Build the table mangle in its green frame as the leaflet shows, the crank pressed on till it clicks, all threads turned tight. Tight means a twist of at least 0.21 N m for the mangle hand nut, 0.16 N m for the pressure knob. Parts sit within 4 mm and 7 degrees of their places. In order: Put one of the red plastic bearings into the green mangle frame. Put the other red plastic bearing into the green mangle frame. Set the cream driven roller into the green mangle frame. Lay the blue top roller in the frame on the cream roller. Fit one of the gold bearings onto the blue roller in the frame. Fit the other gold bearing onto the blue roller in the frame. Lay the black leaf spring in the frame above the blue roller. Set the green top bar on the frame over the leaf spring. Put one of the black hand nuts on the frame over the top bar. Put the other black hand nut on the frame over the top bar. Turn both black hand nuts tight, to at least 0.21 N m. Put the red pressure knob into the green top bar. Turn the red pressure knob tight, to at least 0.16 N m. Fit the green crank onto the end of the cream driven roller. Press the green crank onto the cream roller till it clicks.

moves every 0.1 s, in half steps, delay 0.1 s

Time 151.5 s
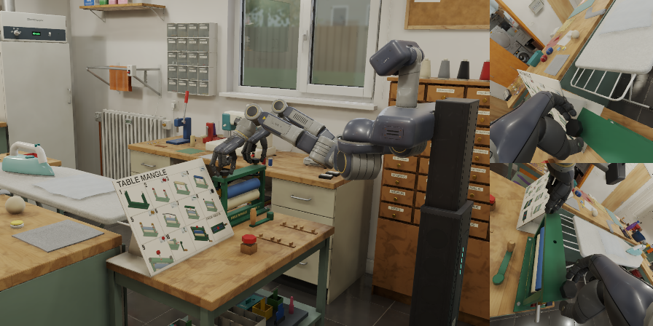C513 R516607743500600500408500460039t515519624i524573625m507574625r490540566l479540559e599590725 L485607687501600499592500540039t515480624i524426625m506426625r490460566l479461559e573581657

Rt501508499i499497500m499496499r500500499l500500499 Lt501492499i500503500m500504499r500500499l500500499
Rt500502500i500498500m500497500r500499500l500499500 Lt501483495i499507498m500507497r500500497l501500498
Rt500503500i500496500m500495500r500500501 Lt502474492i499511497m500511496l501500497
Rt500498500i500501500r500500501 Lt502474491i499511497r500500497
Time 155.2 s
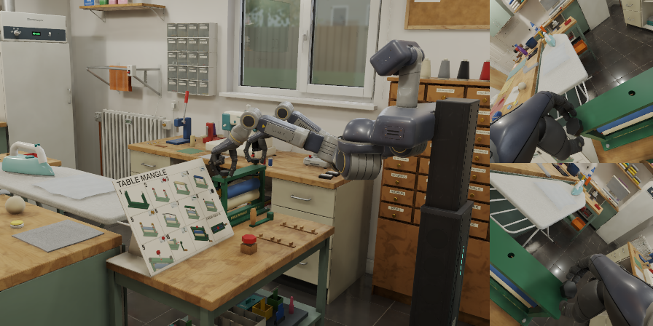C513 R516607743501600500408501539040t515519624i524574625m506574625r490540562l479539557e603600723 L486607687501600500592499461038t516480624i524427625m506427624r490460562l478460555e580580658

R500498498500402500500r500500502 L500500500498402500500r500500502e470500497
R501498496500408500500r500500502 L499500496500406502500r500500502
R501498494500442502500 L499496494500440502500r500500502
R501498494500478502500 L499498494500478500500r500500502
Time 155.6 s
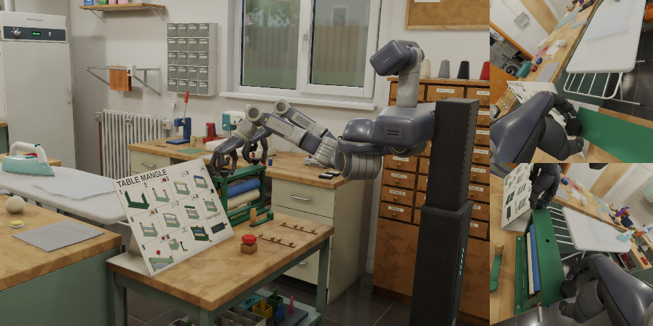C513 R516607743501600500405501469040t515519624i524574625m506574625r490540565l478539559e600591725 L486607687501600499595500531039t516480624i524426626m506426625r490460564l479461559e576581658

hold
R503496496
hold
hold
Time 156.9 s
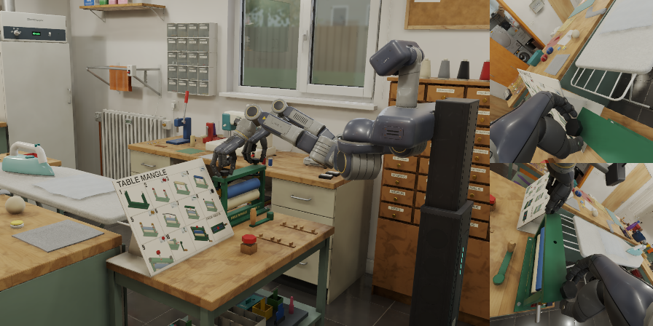C513 R516607743500600500409500460033t515523624i524570625m506570625r490540566l479539559e600589725 L486607687501600499592500540032t515477625i524431626m506429625r490460566l479461559e573581657

Rt500503499i500497499m500498499 Lt500501499m500505500
Rt501513497i499491498m500492498r500501498l500501498 Lt501492498i499504499m500503499
Rt502524493i498487497m499488496r500500497l501500497 Lt502479494i498507497m500506497r500500498l500499498
Rt503527491i498486496m499487495l501501497 Lt503469490i498511496m500510495r500500497l501500497
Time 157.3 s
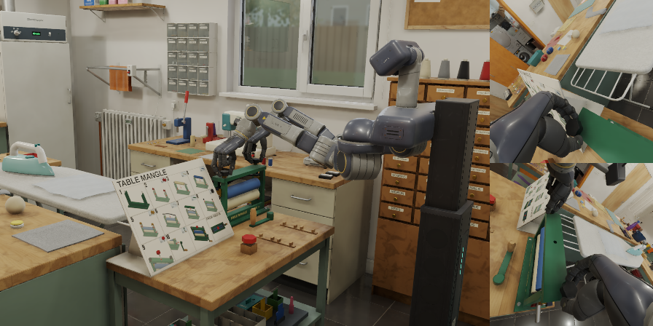C513 R516607743500600500409500460027t515526624i524567625m506567625r490540565l478539559e600589725 L485607687501600499591500540027t515476625i524435626m506434626r490460566l479461559e573581657

R503498496500508500500t503528490r500500497l501501497 L501498496500506500500t503468489i498513496m500511495l501500497
R500498498500542500500i498486496r500500497 L499498496502542500500t502470489m499512495r500500497l501500498
R500498498502580498500m500487495l500500498 L499498496502580500500r500500497l500500498e538506504
R501498496502596500500r500500497l500500498 L501498496502596500500i498513496l500500498
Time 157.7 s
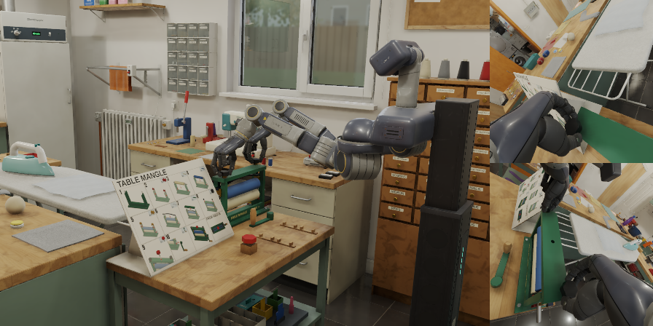C513 R516607743500600499404500472024t515527624i524567625m505566625r490540561l479540555e601593725 L486608688501600500596499528024t515473624i524435625m506433625r490460563l479461556e576582658

R500498498500598500500 L499498494500596500500r500500497l500500498
R500498498500598500500t502526491i498485495r500501497l500501498 L497498493500598500500
R500498498500600500500e480498485 L497498495502600500500r500499497l500499498
R500498498500602500500 L497498495502602500500
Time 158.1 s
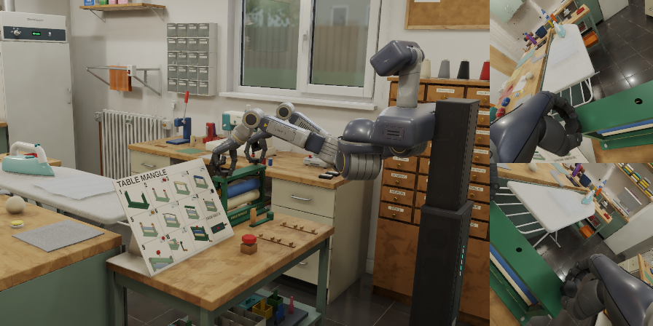C513 R516607743500600500409500542024t515528624i523567625m505566625r491540558l479540553e603600723 L486608687501600499591498458024t516473624i524434625m505433625r490460560l479461554e580579658

R500498498500606498500r499501499l500501499 L497498495502606500500
R500498498500610498500 L496498497502610500500t500471490r500499498l500499499
R500498498502612498500 L496498497502612498500
R500498498502594500500r500501499l500500499 L496496497502596498500
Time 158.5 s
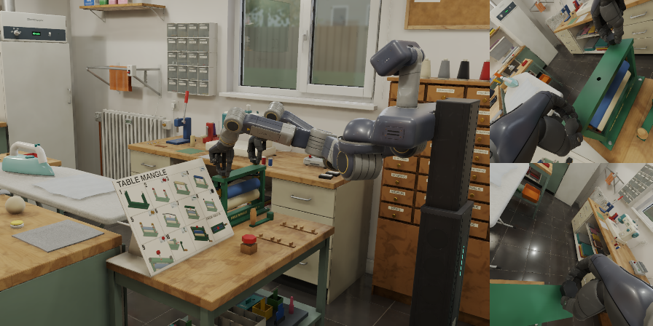C513 R516607743500600499466501594024t515527624i524567625m505566625r490542557l478542552e593595716 L486608687501600499534499406024t517473625i524434625m505434624r490459557l479459552e565573656

R502496498502550500500 L496496497504552501500t499471489r499498499l500499499
L498496498502516500500
R504496499500502500500
hold
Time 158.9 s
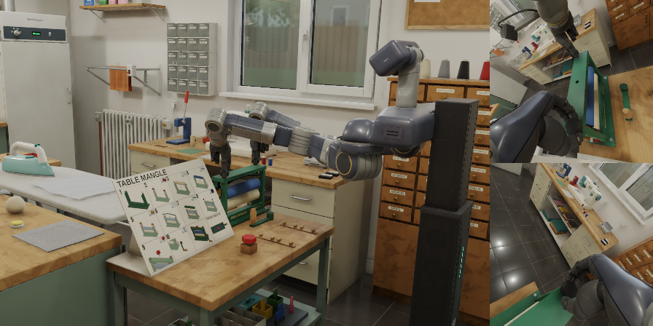C513 R516607743500600500509500600024t515527624i524567625m505566625r490542556l478542551e585588710 L486608687501600500490500400024t518473625i524434625m505434625r490457556l478458551e553571652

R502498498 Lt497471489i498514495
R502498498500498500500t501516496i499491498m500492498 Lt497482495i499509498m500507498
R502498498500496500500t500503500i500498500m500499500 L498498500500496500500t500497500i500502500m500501500e500494498
R502498498500492500500t500499500i500501500m500501500e507498509 L498498500500492500500t500501500i500499500m500499500
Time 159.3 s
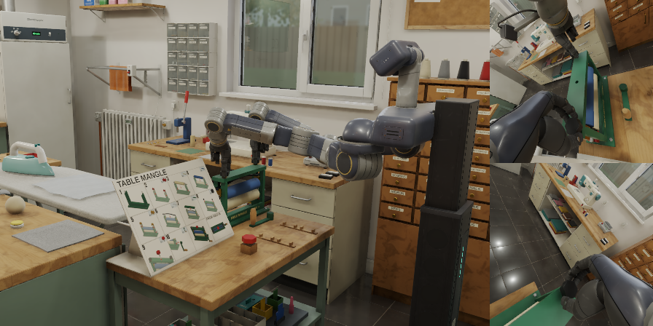C513 R516607743500600500509500600024t515527624i524567625m505566625r490542556l478542551e585588709 L486608687501600500490500400024t517473625i524434625m505434625r490457556l478458551e553571652

R502498498500486500500t500498500i500502500m500502500 L498498500500486500500t500502500i499497500m500498500
R500500498500468500500t499497499i500503499m500503499 L500500498500466500500t500503499i499496499m500496499
R500500498498432500500t500494500i500506500m500506500r500499502l500499501 L502500498500432500500t499506499i500494500m500494500r500501501l500501501
R502500500498406502500i500505500m500507500r500497503 L504498499498406500500t498505499i500495500r500501502l500500503
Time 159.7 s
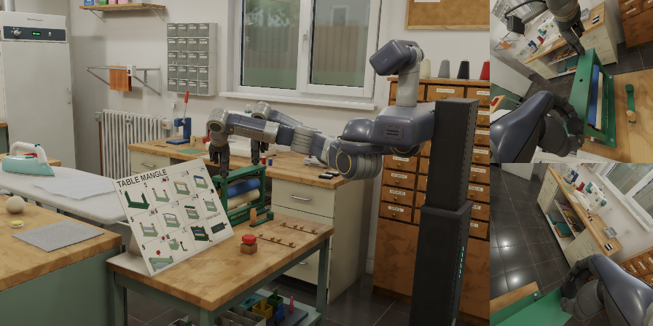C513 R516607743501600500496500600030t515524624i524569625m505569625r490542556l478542551e588590712 L485608687501600500504500400030t518476625i524431626m505431625r490457556l478458551e557570654

R506498501500396502500t500497500m501504500r500498506l501498505 L506496499498396500500t498503500i500497500m501497501r500502506l500501504e586526520
R504498499500396502500l501499504 L504498501498396502500r500501504l501502506
R500498498500398500500e546514531 L502498500498398502500
R498498498500398500500r500500502l501499503 L500500498500398502500t499499500r501502503l501501502
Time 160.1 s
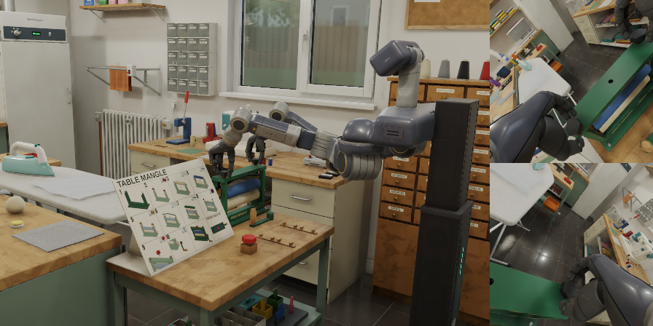C513 R516607743500600500430500571040t515520624i524574625m506574625r490540561l478540555e600600721 L486607687501600500570499429040t516481624i524426625m506426625r490459561l478459555e575576658

R500498498498398500500r500500502 L500500498500400500500r501502503l500500502
R500498498498400502500r500500502l500499503 L500498498500400500500r500501503
R500498498498400502500r500500502l500500502 L500498498498400500500e470500497
R501498496500406502500r500500502 L499500496500406502500r500499502l501501501
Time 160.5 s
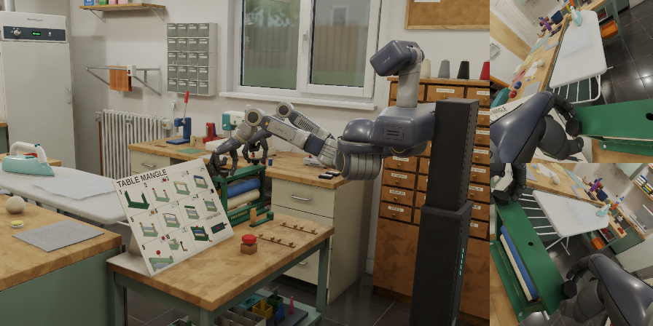C513 R516607743501600500400501503039t515520624i524574625m506574625r490540564l479539558e604597725 L486607687501600500600499496039t515480624i524426625m506426625r491461564l478460558e580583658

R499498494500442502500 L499498496500440502500
R501498494500478502500 L499498494500478500500
R503498496502496500500l500500501
hold
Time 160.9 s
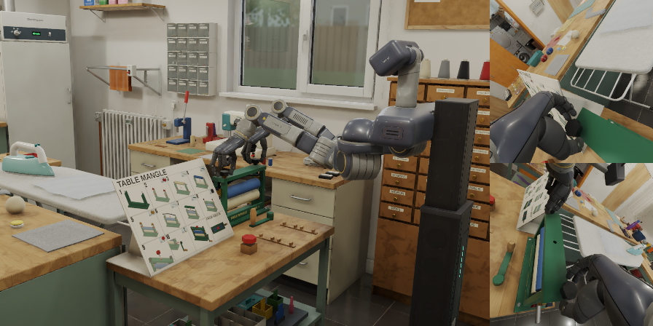C513 R516607743500600499409500459039t515520624i524574625m506574625r490540566l479539559e600589725 L485608687500600499592500540039t515480624i524426625m506426625r491460566l479461560e573581657

hold
hold
Rt500508500i500492500m500492500 Lt500492500i500508500m500509500
Rt500502500i499499500m500499500 Lt500497500i500501500m500502500
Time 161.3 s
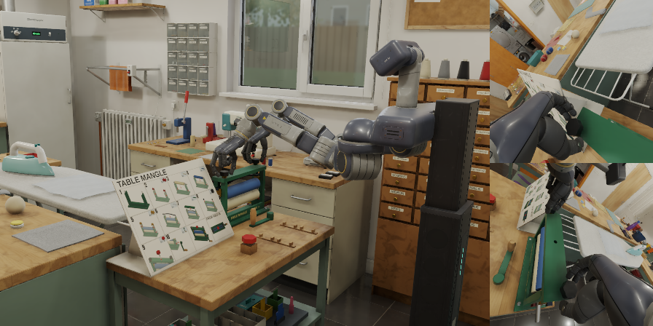C513 R516607743500600500409500460039t515520624i524574625m506574625r490540566l479539560e600589725 L486607687501600499592500540039t515480624i524426625m506426625r491460566l479461560e573581657

Rt501511498i499495499m500495499r500501498l500501498 Lt501488498i499506499m500506498r499499498l500499498
Rt500503500i500495500m500495500r500501500l500501500 Lt502479494i499509498m500508496r500500497l500500497
Rt500499500i500496500m500496500r500500501 Lt502473491i499513497m499512495r500500497l501500497
Rt500496501i500502501m500499501 Lr500500497l501499497
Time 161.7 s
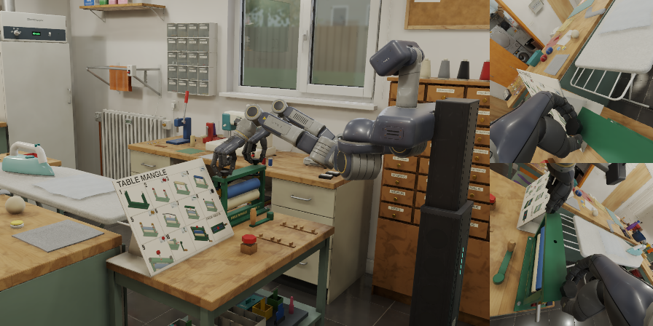C513 R516607743500600500409500460028t515526624i524569625m506569625r490541565l478539559e600589725 L486607687501600499592499540027t515474624i523432625m506432624r490460564l479461558e574581657

Rt501510498i499497499m500497499r500500499l501500499 Lt503474491i498512497m499512496r500500497l501499497
Rt502521495i499491498m499492497r500500497l501500497 Li498511497r500500497
Rt502524493i499489497m499490496 Lr500500497l500500498
Rt501517495i499491497m500492496r500500497l501500497 Ll500500498
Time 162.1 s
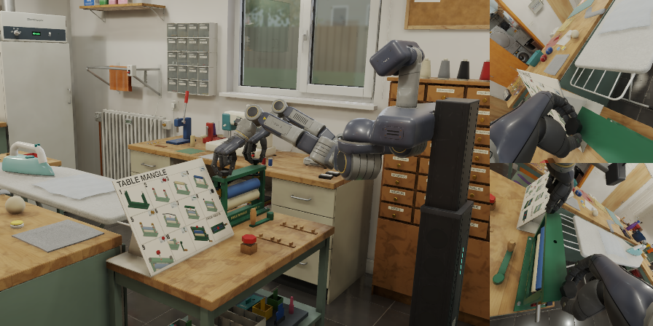C513 R516607743500600500409500460026t515527624i523568625m506567625r490540565l479540558e600589725 L486608687501600499592499540025t515473624i523433625m505433624r490460560l479460554e574581657

R501498496500522500500t502518495i499489497m500490497r500500497 L499498496500522500500r500499497l500500498
R501498496500564500500t502519495l500500498 L498498498502562500500e534504503
R501498496500590500500t502520494r500500497l500500498 L498498498502590500500
R501498496500596500500t502522493i498489497m500489496l500500498 L499498496502598500500t501473491r499499499l500499499
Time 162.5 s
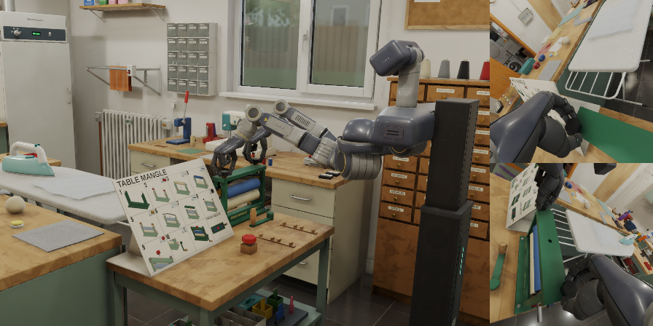C513 R516607743500600500402500480025t515527624i524567625m506566625r490540561l479540555e602594726 L486608687501600500598499520024t516473624i523434625m505434624r491459557l479460552e577582658

R499498496500598500500t503524492i498487497m500488495r500501497l500501498 L499500496502598500500
R499498496500600500500t504526490i497486496m500486494l500501498 L498498498502598500500
R498498498500600500500r500501498l500501498 L498498498502600500500t500474491m501510497r500498499l500499499
R498498498500604500500m499487495r499501498e457478475 L498498498502604500500
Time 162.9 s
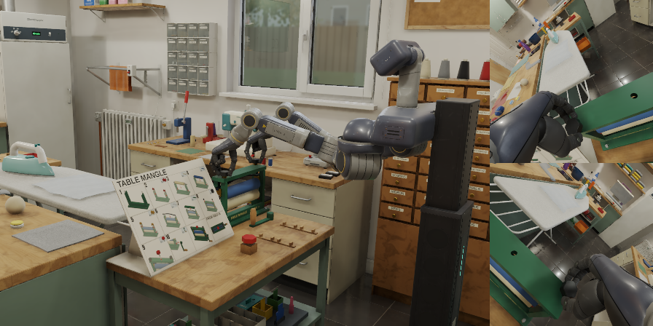C513 R516607743500600500414500551024t514527624i524567625m507566625r490541558l479541553e603600723 L486608687501600499586499449024t517473624i523434625m505434624r490458556l479459551e579579658

R498498498500608498500l500501499 L498498498502608500500
R500498498500612498500 L498500498502612500500
R500498498500610498500t504527491r500502499 L498498498502610500500
R500496498502574498500 L500498498502574498500
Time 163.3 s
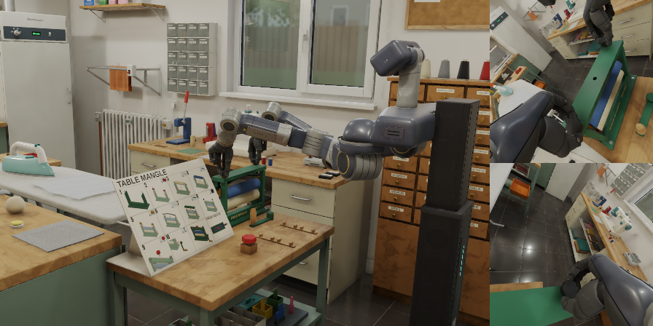C513 R516607743500600499476500597024t515527624i523567625m506566625r490542556l478542551e592594716 L486608687500600499524499403024t517473624i523434625m506435624r490457556l478458550e562573656

R502496498502530498500 L500498498502530498500t498474491
R504496499500506500500
hold
Rt503523493i499489497m500490496 Lt497478493i499510497m500508497
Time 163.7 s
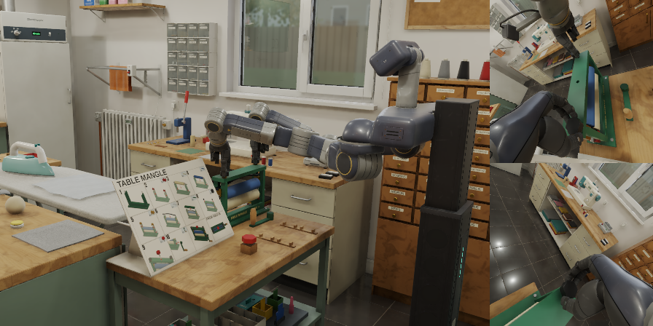C513 R516607743500600501509499600024t515527624i523567625m506566625r490543556l478542551e585588710 L486607687500600500491500400024t518473624i524433625m506434625r490457556l478458550e553571652

Rt501510498i499495499m500496499 Lt499491498i499504499m500504499
R500498498500496500500t500499500i500501500m500501500 L500498500498496500500t500501500i500499500m500499500
R500498498500488500500t500498500i500502500m500502500 L500500498498488500500t500502500i500498500m500498500e504492503
R502498498500480500500t500497500i500503500m500503500 L502500498500480500500t500502500i500497500m500497500
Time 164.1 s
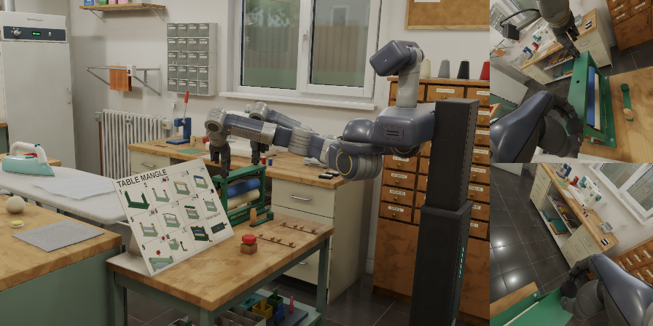C513 R516607743500600500508500600026t515526624i524568626m506567625r490543556l478542551e585588710 L485607687501600500492500400026t518474624i524432625m506434625r490457556l478458550e553571652

R502500498498452500500t500497500i500504500m500504500 L504500499500452500500t500503500i500496500m500496500
R502502498498418500500t500494500i500505500m500506500r500498503l500498502e553540547 L504500499498418500500t499505500i500495500m500495500r500502504l500501503
R504500501500400500500t500496500i500503500r500497504l501498503 L506498501498398500500t498504500i500497500m500496500
R506498501500394500500r500498507l501498506 L506498501498394500500m500497500r500502507l501502506e585530515
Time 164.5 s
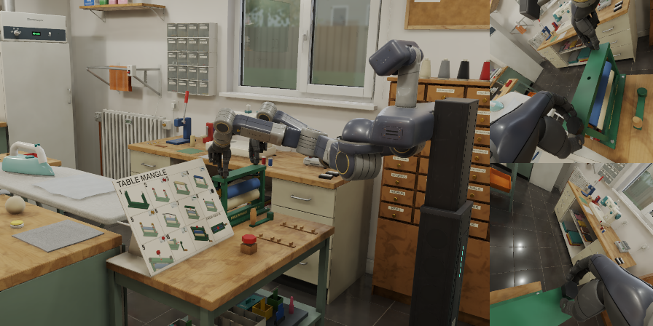C513 R515607743500600500472500596035t515522624i524572625m506572625r490543556l478541552e592594716 L485608687501600500528500404034t518478624i524428625m506429625r490457556l478458551e563573656

R502498498498396502500 L502498498498396500500t498501500r500500504l500501503
R501498496498398502500m501500500r500499503 L499498496498398502500r500500504
R499500496500400500500r500500502l500500502 L498500498500400502500t499500500r500500502l500500502
R500500498500400500500r500500502l500500502 L500500500500400502500r500500502e504520499
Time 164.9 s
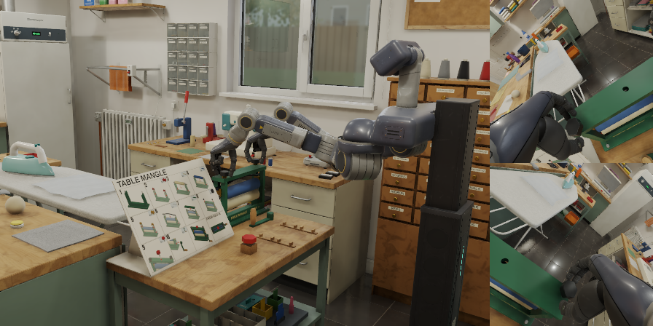C513 R516607743501600500412501548039t515520624i524573625m506574625r490540563l479539557e603600723 L486607687501600499588499452039t516480624i524426625m506426625r490459563l478460556e579580658

R500498498498400502500r500500502 L500500498498400500500r500500502
R502498498498400502500r500500502 L500498498500400500500l500500502
R501498496500422502500 L499498496500420502500r500501501
R499498496502462502500 L499498494500460502500r500501501
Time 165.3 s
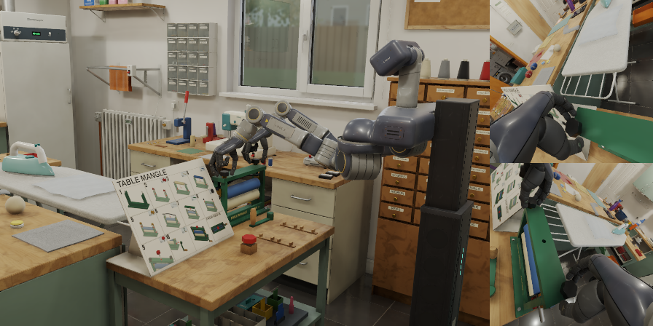C513 R516607743501600499403500476039t515520624i524573625m507574625r490540565l479539559e602593726 L486608688501600499597499524039t515480624i524426625m506426625r490459565l478460558e576583657

R501498496502490500500 Ll501500501
hold
R505496497500500500500
hold
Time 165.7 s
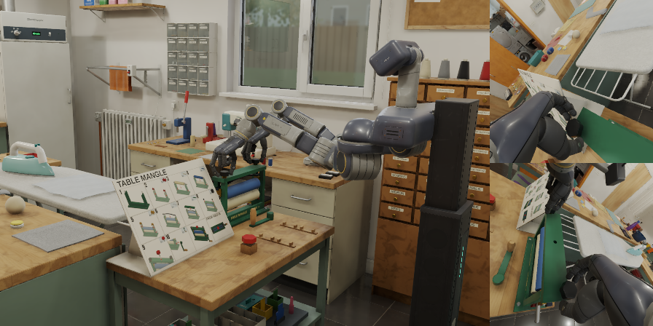C513 R516607743500600500409500460039t515520624i524573625m507574625r490540566l479539559e600589725 L485607687500600499591500540039t515480624i524426625m506426625r490460566l479460560e573582657

R500500498t500508500i500495500m500491500 Lt500492500i500508500m500508500
Rt500511500m500489500 Lt500496500i500501500m500501500
Rt500507500i500494500m500495500 Lt501488498i499505499m500505499r500500498l500500498
Rt500499500i500494500m500499500 Lt500501500i500504500m500504500r499500500l500501500
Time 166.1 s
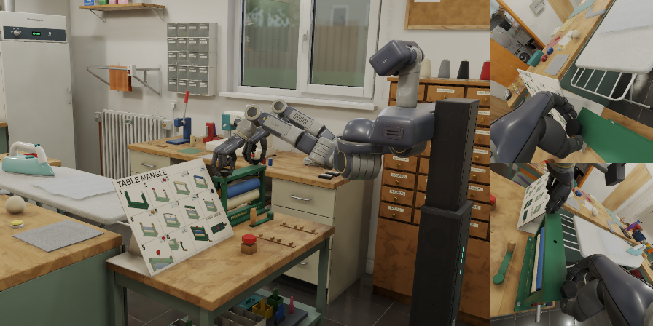C513 R516607743500600500409500460029t515525624i524570626m507568626r490540566l479539559e600589725 L486608687500600499592500540031t515476624i524431625m506431625r490460566l479460560e573582657

Rt500501499i500499499m499498499 Li500503500m500504500r499500500
Rt501512497i499495498m499492497r500500499l500500499 Li500503501m500499501r500500501
Rt502522494i499492497m499489496r500500497l501500497 Lt500496500i499500500m500501500
Rt502522494i499491498 Lt501486497i499505499m500505498r500499498l500499498
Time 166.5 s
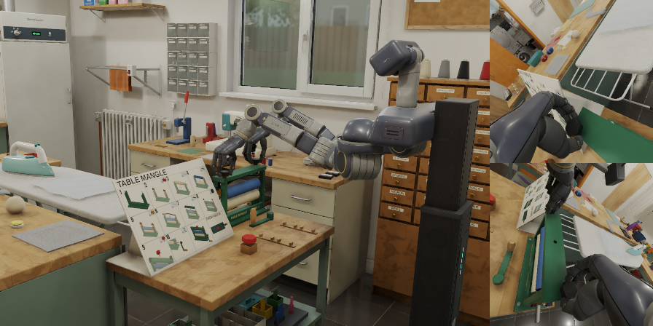C513 R516607743500600500409500460027t515525624i524568625m506567625r490540566l479539559e600589725 L485608687500600499592500540029t515477624i524433625m506433625r490460566l479461560e573582657

Rm500490496r500500497 Lt502477494i499509497m499510496r500500497l501500497
Rr500500497l501500498 Lt502480494l501499497
R501498496500522500500l500500498 L501498496502522500500t502480494i499510497m500510497r500500497l501499497
R501498496500564500500r500500497l500500498 L500498498502562498500t502480494m500510497r500500497e534502503
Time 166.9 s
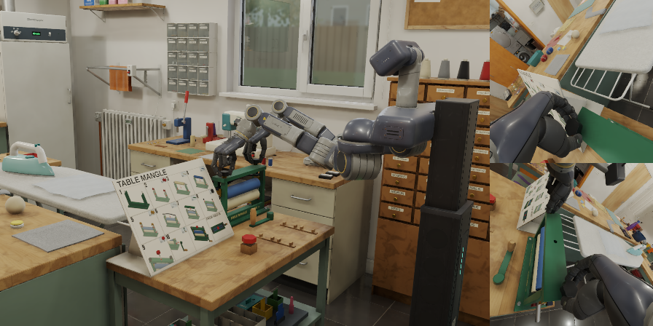C513 R516607743500600500409500460025t515527624i524567625m506566625r490540562l479539556e600589725 L486608687500600499592500540025t515474624i524435625m506434624r490460563l479461557e573582657

R501498496502592500500i498491498r500500497l500500498 L500498498500590498500t501477493i499511497m500511496l500500498
R501498496502600500500t502521493i498490497m500489496l500501498 L501498496500600500500t501476492i498511497r500500497l500500498
R501498496500600500500t503524492i498489497m499488496r500501497l500501498e499516492 L501498496502602502500t502473491i498513496m500513495l500500498e497492504
R501498496498600500500t503526491i498487496m499486495l500501498 L501498496502602500500r500499497l500499498
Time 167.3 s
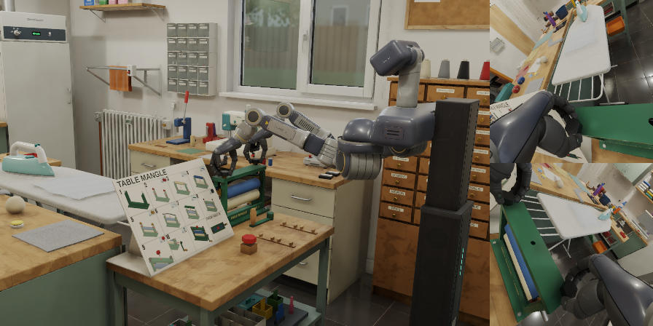C513 R516607743500600500401500517025t515527624i524567625m506566625r490540559l479540553e604599725 L486608687502600500599498483024t516474624i524435625m506434625r490460560l479460554e580582658

R499498496500602500500t503528490 L499498496500602500500l500499498
R498498498500606500500t503525492m500487495r499501499l500501499 L499498496500604500500r500499498
R500498498500608500500t503526491 L500498498502608500500e415466487
R500498498500610498500t503528489m500486494r500502499 L500498498502612500500
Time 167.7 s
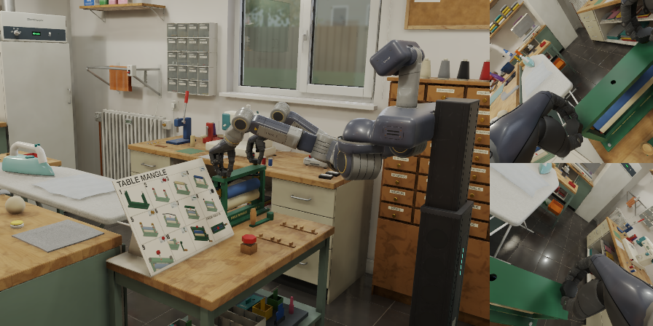C513 R516608743500600499441500581024t515527624i524567625m506566625r490541557l478541551e598598721 L486608687501600499560499420024t517474624i524435625m506435625r490459557l478459552e571577657

R500496498500608498500 L500498498502608500500t500472490r500499499l500499499
R500496498502570498500t503528490 L501498496502572498500
R502496498502526500500 L501498496500528498500e468486487
Lm499511496r499498499
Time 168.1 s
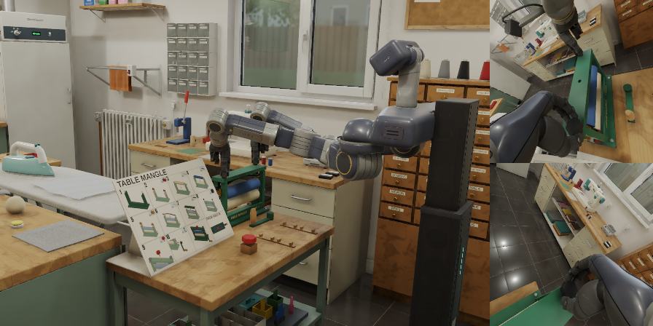C513 R516608743500600500507500600024t514527624i524567625m506566625r490543556l478541551e586589711 L486608687501600500493500400024t518474624i524435625m506435625r490458556l478458551e554572652

hold
Rt503523493i499490497m500489496 Lt498478493i498511497m500509496r500499500
Rt501509498i499496499m500496499 L500498498500498500500t499492498i499504499m501504499r500501500
R500498498500496500500t500499500i500501500m500501500 L500498498498494500500t500501500i500499500m501500500
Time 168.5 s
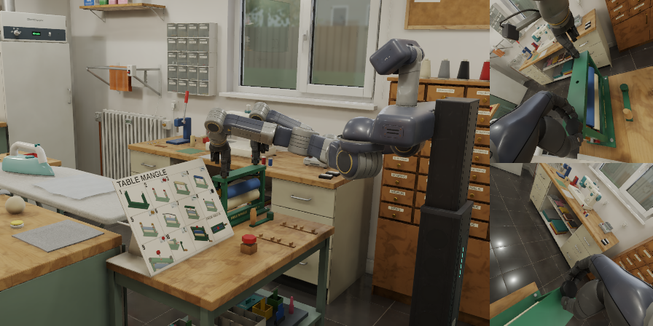C513 R516607743500600500509500600024t514527624i524567625m506566626r490543556l478541551e586588710 L486608687501600500491500400024t517474624i524434625m506435625r490457556l478458551e553571652

R500498498500488500500t500498500i500502500m500502500 L500498498498488500500t500502500i500498500m500498500r500501500
R502498498500478500500t500497500i500503500m500503500 L501500496498478500500t500503500i500497500m500497500
R502500498498448500500t500497500i500504500m500504500e533528534 L503500496498448500500t500503500i500496500m500496500
R502500498498414500500t500494499i500505500m500506499r500498503l501498502 L502500498498416500500t499505500i500494500m500494500r500501504l500501501e577520524
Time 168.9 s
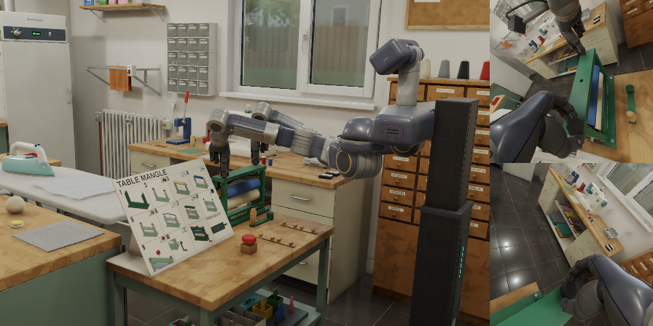C513 R516607743500600500495500600030t514524624i524569625m506569626r490543556l478541551e587590712 L485608687501600500505500400030t518477624i524431625m506432625r490458556l478458551e555572653

R504500499500398500500t501496500i500503500r500498506l500498505 L506500501498400502500t498503500i500495500m500495500l501502505
R504498499500396500500r500498506l500498505 L506498499498394502500i500497500r500501507l500502504e583532515
R502498498500398500500r500500503 L502498498498396500500l501502506
R500498498498398502500r500500502 L500500498498398500500t499500500r500500504
